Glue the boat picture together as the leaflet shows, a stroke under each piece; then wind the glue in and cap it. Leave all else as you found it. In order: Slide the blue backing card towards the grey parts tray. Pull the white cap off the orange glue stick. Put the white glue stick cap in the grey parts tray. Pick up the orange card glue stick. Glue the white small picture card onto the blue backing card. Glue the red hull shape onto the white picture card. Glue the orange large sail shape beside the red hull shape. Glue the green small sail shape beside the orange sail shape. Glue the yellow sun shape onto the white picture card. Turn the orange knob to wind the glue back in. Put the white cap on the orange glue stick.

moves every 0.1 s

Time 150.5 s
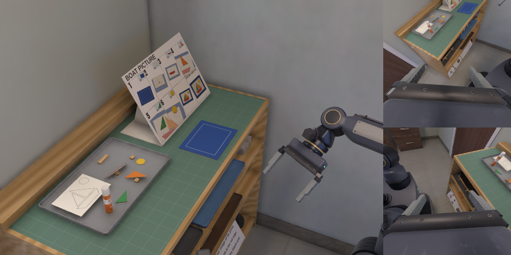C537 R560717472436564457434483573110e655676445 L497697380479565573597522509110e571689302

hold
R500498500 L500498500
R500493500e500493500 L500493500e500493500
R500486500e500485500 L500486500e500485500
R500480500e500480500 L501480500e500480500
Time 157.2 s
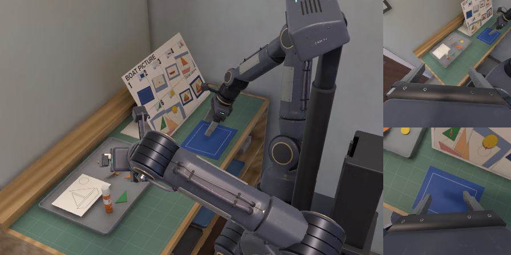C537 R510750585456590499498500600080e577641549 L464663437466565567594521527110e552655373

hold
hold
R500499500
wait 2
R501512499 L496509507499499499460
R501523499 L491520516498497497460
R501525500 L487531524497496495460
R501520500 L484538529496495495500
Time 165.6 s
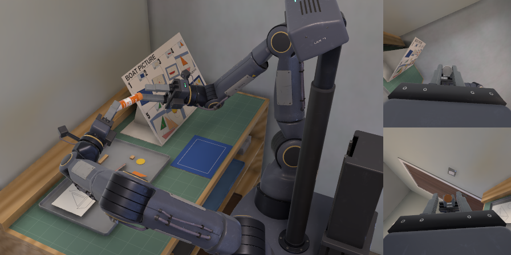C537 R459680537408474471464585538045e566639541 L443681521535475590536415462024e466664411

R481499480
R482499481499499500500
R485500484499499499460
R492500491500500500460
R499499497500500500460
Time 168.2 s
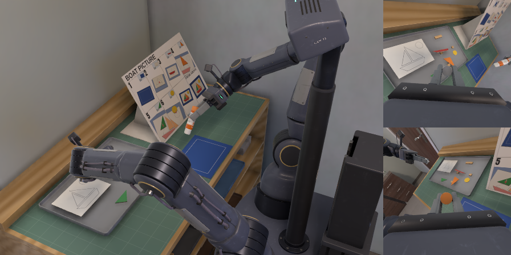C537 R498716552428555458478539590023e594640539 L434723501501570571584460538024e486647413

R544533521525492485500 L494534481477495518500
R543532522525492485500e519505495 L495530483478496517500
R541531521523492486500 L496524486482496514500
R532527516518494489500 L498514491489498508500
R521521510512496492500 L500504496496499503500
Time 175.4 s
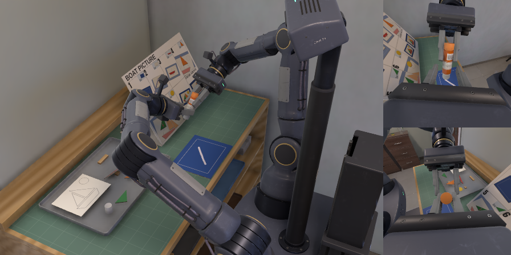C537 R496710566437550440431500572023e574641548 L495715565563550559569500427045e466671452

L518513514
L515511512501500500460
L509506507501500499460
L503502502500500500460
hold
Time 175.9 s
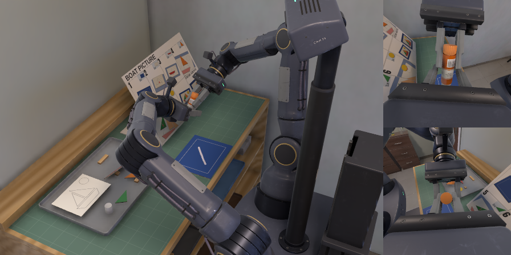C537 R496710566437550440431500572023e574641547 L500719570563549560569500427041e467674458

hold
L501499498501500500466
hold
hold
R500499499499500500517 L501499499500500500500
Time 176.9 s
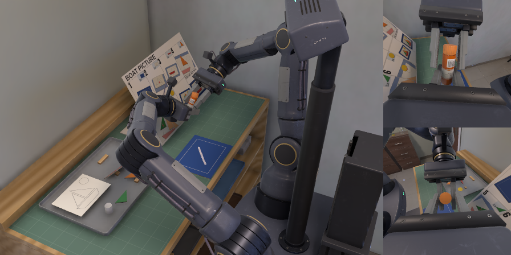C537 R496710566437550440431500572040e574641548 L500719570563549560569500427023e467673458

L498500497
L489500489
L479499480
L469502471499501505500
R499500497502500500484 L463505465497503511500
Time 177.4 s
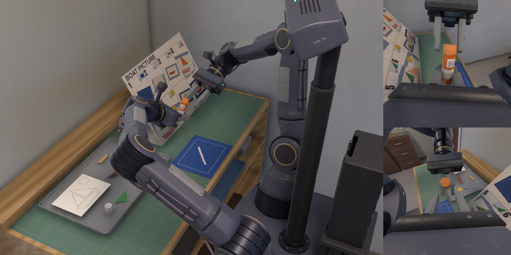C537 R496710566437550440431500572040e574641548 L490720560561553559568503427023e465672451

R492505494509496499500 L461509466496506518500e502488483
R483511491518491498500 L462513468494508525500e507486490
R476514489523488497500 L462515470493508527500
R474515488525487497500 L462514471493508528500
R473515488526486497500 L460513470493508529500
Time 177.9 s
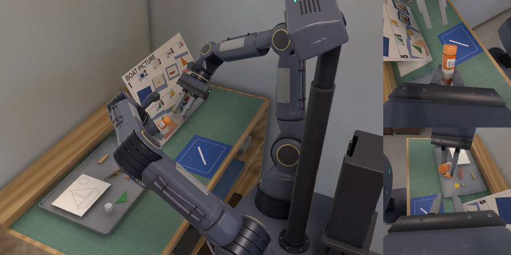C537 R484717561450572452418479553024e570640546 L468727543537582544551522417023e469664444

R474514489525486498500e481498493 L461512470493508528500
R473515489526486498500 L458512468493510528500
R472515489526486497500 L456513466493511526500
R471514489525485497500 L453513464493512524500
R471514489523484498500 L452513463493513521500
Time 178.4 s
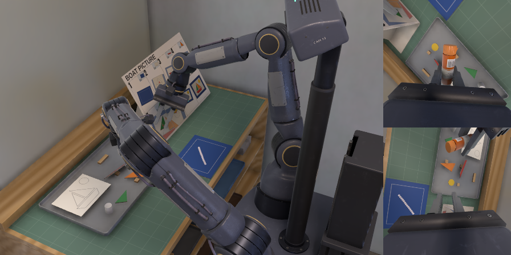C537 R470725556463590477408467518024e558640541 L447734527503596529523528407023e474657440

R468515487522482497500 L452513463493514518500e494503488
R466516486521480496500 L452513462492515514500
R465516485518479496500 L454513463492516508500
R464517484515477496500 L457513464492517503500
R462518482512475494500 L457513463491517500500
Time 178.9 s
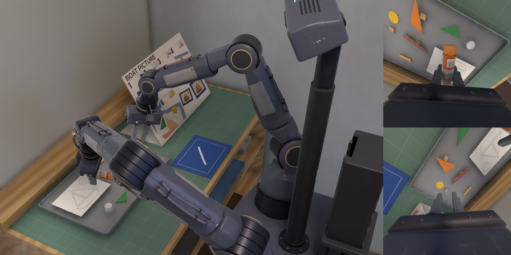C537 R449735547475597500410477464024e536645533 L418742504490598516486514402023e468662433

R462517481509474493500 L457513463491517498500
R462517481506473492500 L457513463491517497500
R463517481503473491500 L460512465491516496500
R464517482501474491500 L469509472493513497500
R465516483501475491500 L477507479495510498500
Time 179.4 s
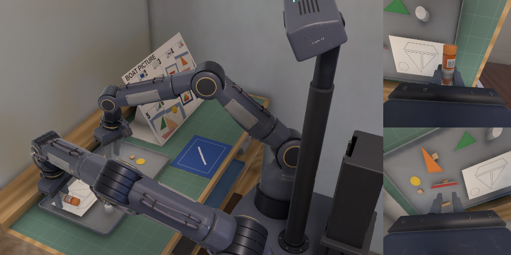C537 R428745536492600499437494422024e511665529 L397749486499600502459502409023e458676434

R470514485501478493500 L488503488497506499500
R477511488501483495500 L497501496
R486506493501489496500
R495502497
hold
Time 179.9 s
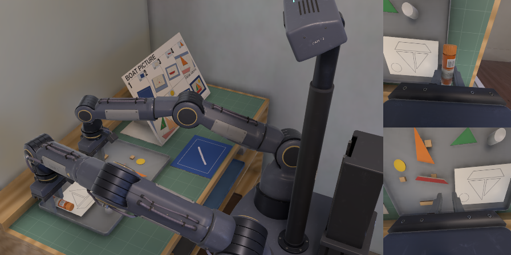C537 R419750531501600500455500410024e497688525 L395750484500600501456501410023e456679435

R502498500500500501500
hold
hold
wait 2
L502498501
R503499502
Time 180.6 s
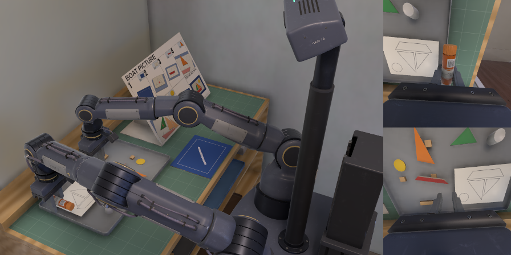C537 R419750531500600500456500410024e497687525 L395750484500600501456501410023e456679435

hold
hold
hold
R502510500 L501509501499500500500
R501519500 L501518501e494512501
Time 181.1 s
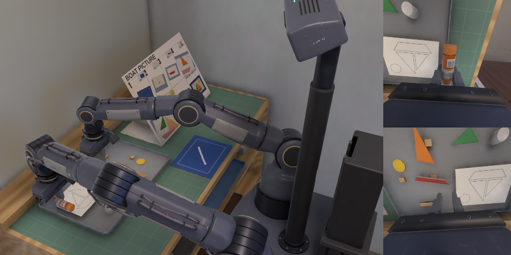C537 R419753532500600500456500410024e497686526 L395752484500600500456500410023e456679435

R501521500 L500520500
R501517500 L500517499
R502514500 L502512500
R502511500 L502509501
R501505498 L502505502
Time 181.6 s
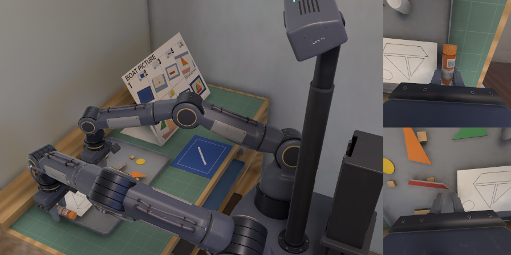C537 R419761532500600500456500410024e496689526 L395760484500600500456500410023e454683435

R500501496 L503501504
R499499495 L504499505
R499497496 L504497504
R500487497 L503487504
R501475497 L504475505
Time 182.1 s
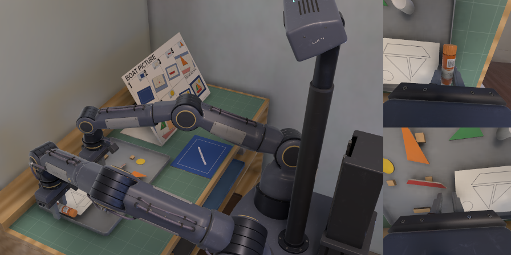C537 R418758531500600501455501411023e496690525 L396757485500600499456499410023e454682436

R506469499 L509470507
R513472503 L516472510
R524482509 L528482516
R535492515 L539491522
R542497517 L544496525
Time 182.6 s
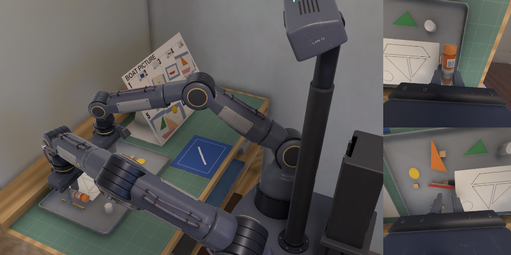C537 R430749537500600501455501411023e505673529 L408748492500600499456499410023e459673436

R544498518 L546497525
R544498518 L547498525e510488504
R544498519 L547498526e509489506
R542498518 L546498525e510490508
R543498518 L546498525e510490510
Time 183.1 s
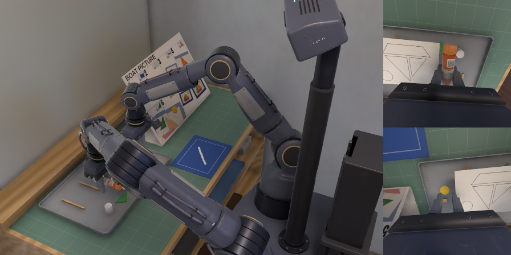C537 R454749549500600501455501411023e522656537 L431748504500600499456499410023e466665438

R543498518 L546498525e510492512
R543498518 L546498525e510493513
R542499518 L546498524e510494514
R542498518 L546498524e510494515
R543498519 L547498525e511495517
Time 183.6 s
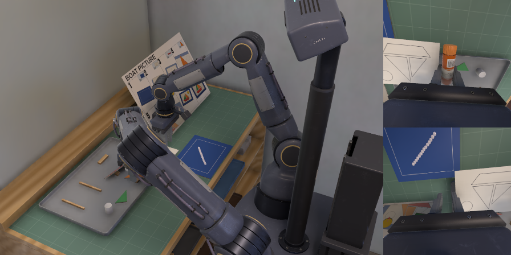C537 R475748560500600501455501411023e539647543 L452748515500600499456499410023e472661445

R542498518 L546498524e511497518
R543499518 L546498525
R543499518 L547498525
R542499518 L546498524
R542498517499500499500 L546498524
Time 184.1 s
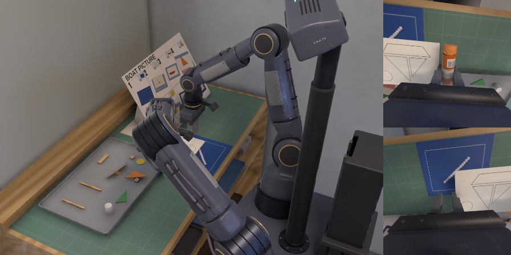C537 R500748573500600501455501410023e556643547 L477748528500600498456498410023e479659456

R542499517 L545498523
R542501517 L545500524
R534509513 L537508520
R523519508 L526518514
R510525502 L514524508e499512514
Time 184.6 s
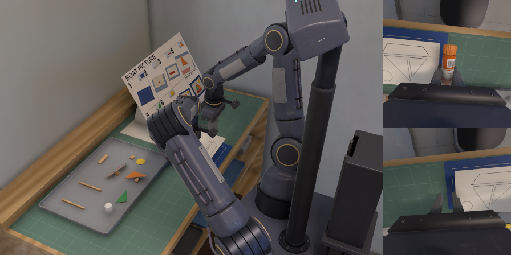C537 R517752582500600501455501411023e565642549 L494752537500600498456498410023e486661467

R503525498 L507524504
R500516496 L503515502
R500505496 L503504502
hold
hold
hold
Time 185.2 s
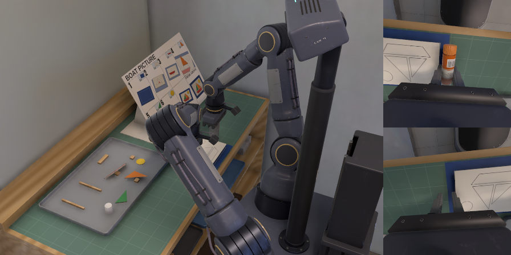C537 R518760583501600501455501411023e561644551 L495760537500600499456499410023e485664470

R498503496 L501502502
R497506496 L501505502
R498506496 L501505503
R499505497 L502504502
R500503498 L502501500
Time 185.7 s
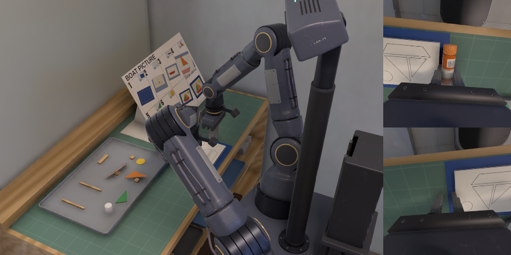C537 R518763583501600501455501411023e559645552 L495762538500600499456499410023e484665471

R501500499 L500499499
R501500501 L499499497
R502499501 L499497496
R500492498 L498487495
R497486491 L497477493
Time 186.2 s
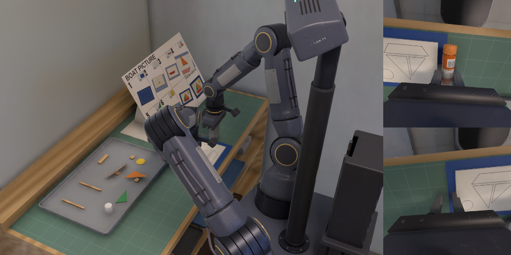C537 R518761583501600500455500411024e560644552 L494760536500600500456500410023e484663468

R489489476 L492473483
R482496464 L488474474
R481499462 L488478474
R484499468 L491484480
R490503478 L495491489499500500500
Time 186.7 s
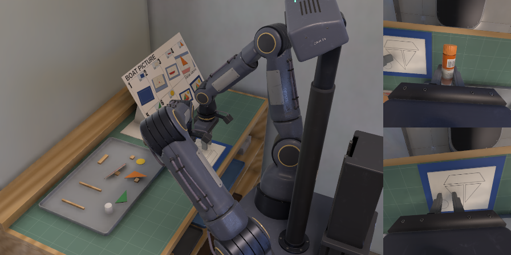C537 R510759567501600500455501411024e558642547 L489748526500600500456500410023e483655455

R495507488
R499509495
R500509498
hold
R500504499
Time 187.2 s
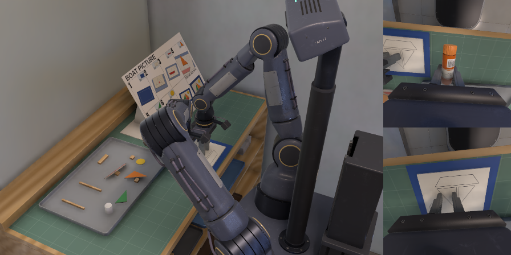C537 R508762564501600500455500411024e555643547 L489747525500600499456500410023e483655455

hold
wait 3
L500499498
hold
hold
hold
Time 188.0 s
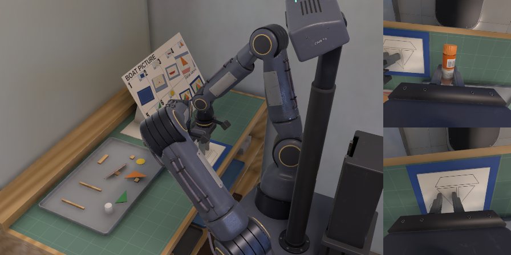C537 R508762564501600500455500411024e555643547 L489747525500600499456500410023e483655454

R500491499 L504497498498496494500
R501477498499501500521 L508495497496492488500e488509501
R502466494495506499500 L511494497495489486500e486510501
R503464489490512497500 L513493497494488485500
R503471485486517495500 L512492497494488484500
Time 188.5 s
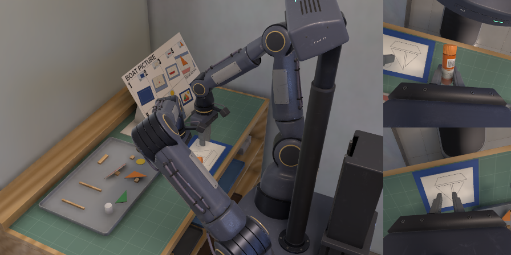C537 R509748561503599489444493417032e564640545 L493744524524597493473500404023e478659455

R503479482484521495500 L512493497494488483500
R502482482483522495500 L512493497493488483500
R503482482483522494500 L512492497493488483500
R503482482483521494500 L512491498494488484500
R502481481483522495500 L512491498494488484500
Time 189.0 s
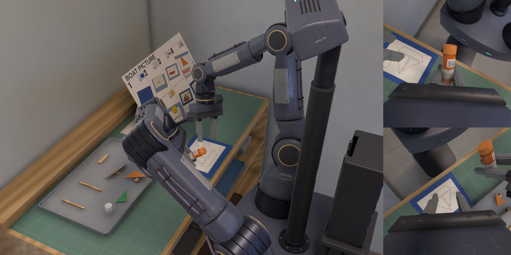C537 R510738551502590457415479452045e566640546 L500740523555583492495493400023e472664454

R501482482484521495500 L512492498494488484500
R501481483483521495500 L511491498494488483500
R501480483483521495500 L510490499494488483500
R501481483483521495500 L511491499494488484500
R500481483483522495500 L511491499494488484500
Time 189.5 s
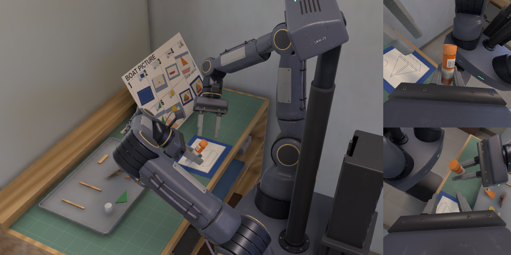C537 R511727542488573433402481497045e571640546 L506736523579561499514481403023e467669452

R500480484483522494500 L510490499494488483500e487513490
R500480484483521494500 L510490499494488483500e487513489
R499481485484521495500 L510490499494488484500e489510489
R500482486485520496500 L509491500494489485500
R500484488487517496500 L507492500495490488500
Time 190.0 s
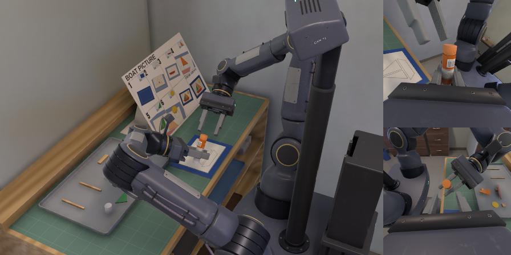C537 R510717535465553423408497540045e581639543 L511731523593535513526464411023e461675446

R500491493492509498500 L503496500497494493500
R500497497497503500500 L501498499
hold
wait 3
L501500499
R500500498
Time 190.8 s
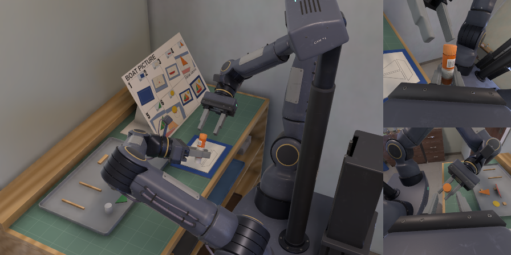C537 R510716534461550422411500545045e583639542 L511730523593532515528461412023e460676444

L501500499
hold
hold
R497503492
R494507485500500499500
R492510482
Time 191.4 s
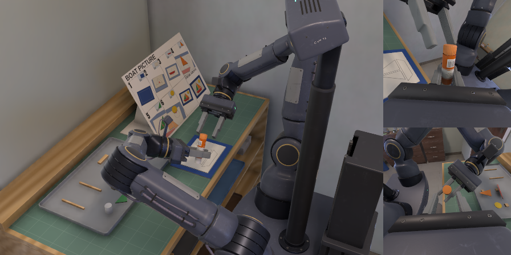C537 R508718530461550422411500545045e582639543 L511730523593532515528461412023e460676444

R492510482
R492510483
R493508485500501500460
R496504491500501500460
R500501496500500500460
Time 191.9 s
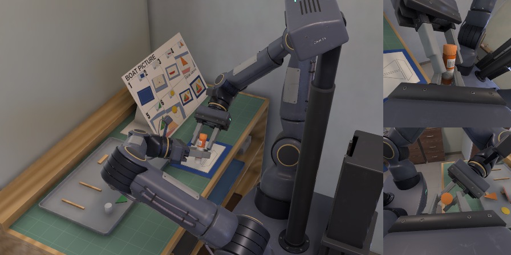C537 R504722523461550422411501545045e579639544 L511730523594532515528461412023e460676444

R501500499
R501499500500500500462
hold
L500500499501500500522
hold
R501499499
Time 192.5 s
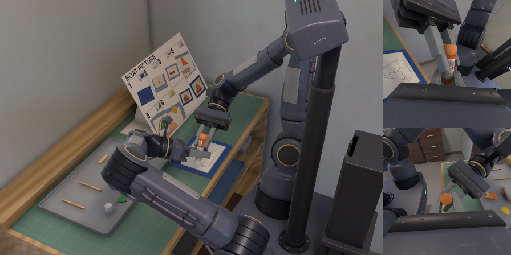C537 R504723523461550423411501545023e579639544 L511730523594532515527461412023e460676445

L500500499500500500500
hold
L501499499
L499498498
L487494497
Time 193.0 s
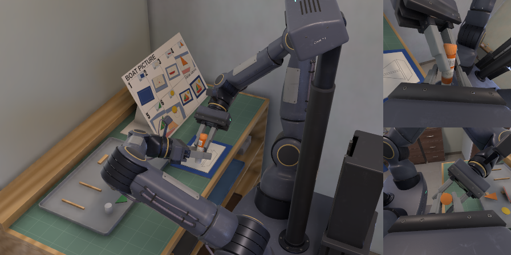C537 R504722523461550422411501545023e578639544 L511730523594532515527461412045e460676444

L474491496501501501540
L467491494503504504540
L467493494506509507540
L475499496509515512540
L485505499511519516530
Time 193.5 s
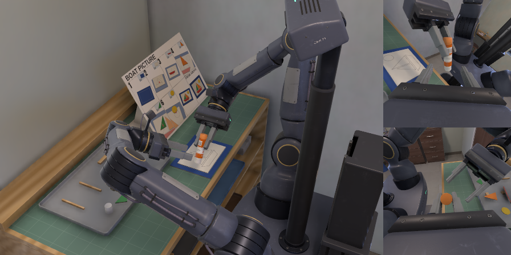C537 R504722523461550422411501545023e579639544 L495727521591541506519472406077e460676445

L489507500513520517500
L489507500513521517500
L488507500513521517500
L487507500513520518500
L487507500513520518500e508493507
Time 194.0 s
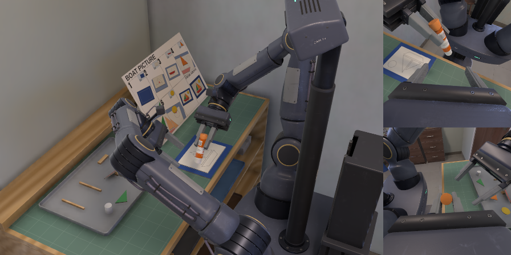C537 R504722523461550422411501545023e579639544 L488731521571570488486497401093e465673454

R501500500501501499500 L486507501513521518500e507494505
R505503509503508496500 L486507502513520517500
R510507519505516493500 L486506503513520517500
R513509525506522491500 L486506503513521518500
R514510528507524489500 L485506503513521518500
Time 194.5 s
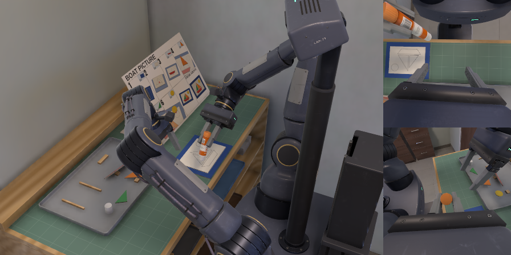C537 R508725530451558435423506563023e588639540 L480735522538592486448508415093e469668454

R515510530507524489500 L485505503513521517500
R515510530507524489500 L485505504512521516500
R516511529508524489500 L485504505513522516500
R516511529508524489500 L485504505513522515500
R517510530507525489500 L485504504512523515500
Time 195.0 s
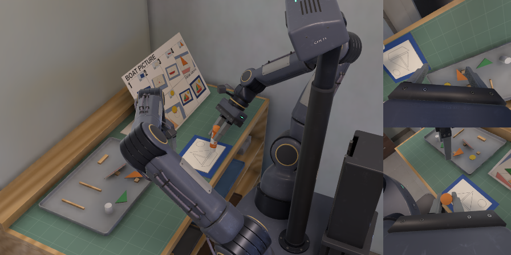C537 R516732547443576470461507592023e604641532 L471738525504600500416504446093e472662449

R517509529507524489500 L486503505511524514500e498496486
R517508527507522490500 L486503505510524513500e495499485
R514507523506519491500 L486503505509525512500
R509504513503511495500 L486504506509526511500
R503501503501504498500 L487503506508526511500
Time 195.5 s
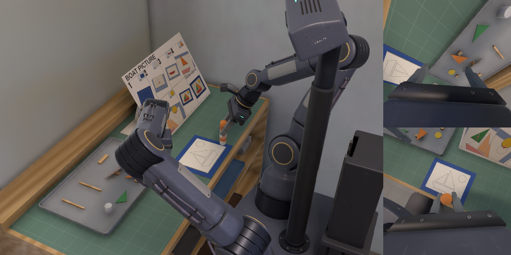C537 R523736561450587498496500600023e606641525 L463740529485596522401487490093e470661441

L488503505507527510500
L488503505506528509500
L487504505504528509500
L488504505502528508500
L489504504501528507500e483520492
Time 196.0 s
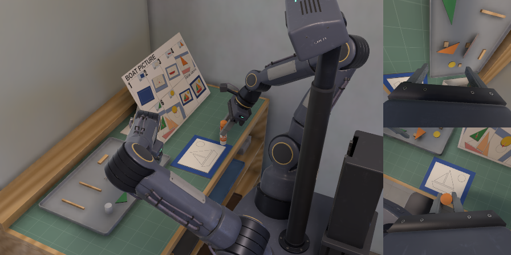C537 R523736561450587498497500600023e606641525 L456743532485591538413469539093e464666434

L489505503500529507500e482523493
L489505503498529506500e484523498
Re503502502 L489505503496528506500e486523503
L489505502495529506500
L490505501493528505500
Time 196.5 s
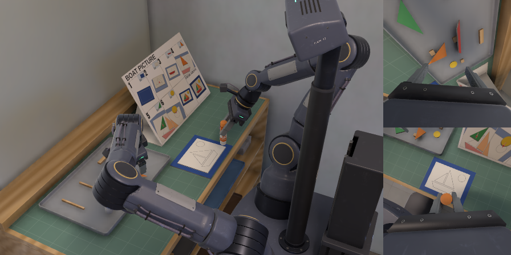C537 R523736560450587498497500600023e607641525 L449746534497592539451465580093e456679434

L490505501492528505500
L489505502492528506500
L488505501492528506500
L489505500491528505500
L488505500491528505500
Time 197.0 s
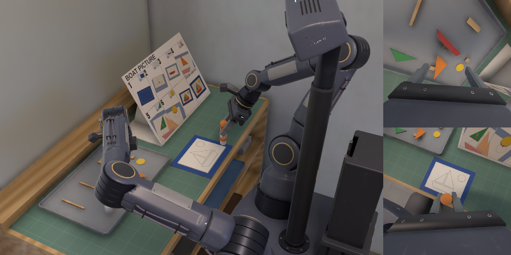C537 R523736560450587498497500600023e607641525 L443749534505597522503478597093e454687445

L488505501492528506500
L487505501492528506500e504512525
L487504500491528506500e505512525
L488504500492526505500
L490503500493522504500
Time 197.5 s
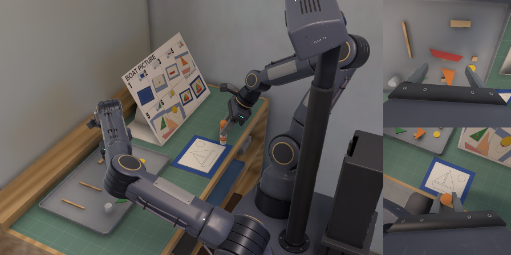C537 R523736561450587498497500600023e606641526 L436752535502600504553495585093e457693457

L494502500496513503500
L498500500499505502500
hold
hold
hold
hold
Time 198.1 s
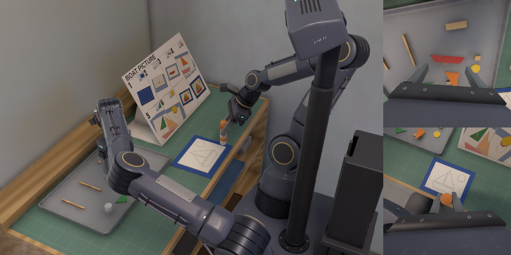C537 R523736561450587498497500600023e606641526 L434752535500600500563500577093e458693461

L501509499500499500500
L501518499
L501518499500499500500
L501513498
L501510498
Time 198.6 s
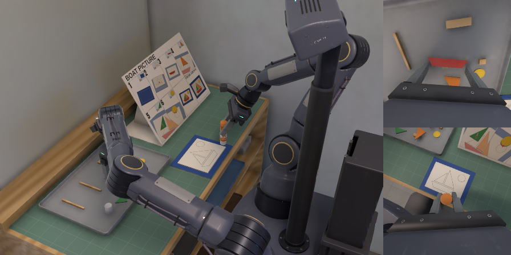C537 R523736561450587498497500600023e606641526 L434760535500600500562500578093e457696460

L500509499
L497505502
L495501504
L494500505
L493500505
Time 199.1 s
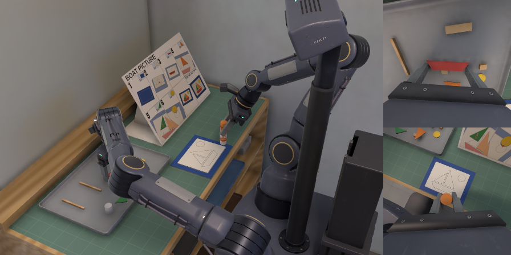C537 R523736561450587498497500600023e606641526 L432762537500600500563500578093e457699463

L493499505
L493500505
L493500505
L493499505
L494499506
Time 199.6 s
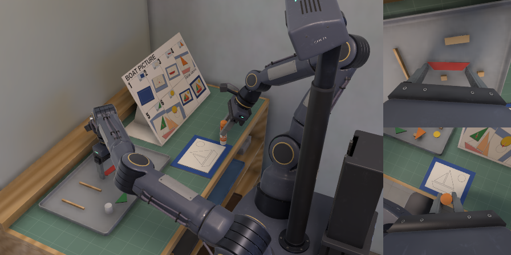C537 R523736561450587498497500600023e606641526 L428762540500600500562500578093e460701469

L494498504500499500460
L498488501500498500460
L502480498500495500460
L502482497501483500500
L501490499500472500500
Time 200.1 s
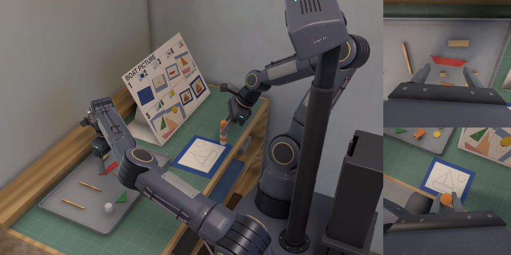C537 R523736561450587498497500600023e606641526 L427756541500600500546500589076e462699471

L499496500500467500460e502503504
L499497501500465500465
L499496499500464500500
L500495500500464500500
L499496500500464500500
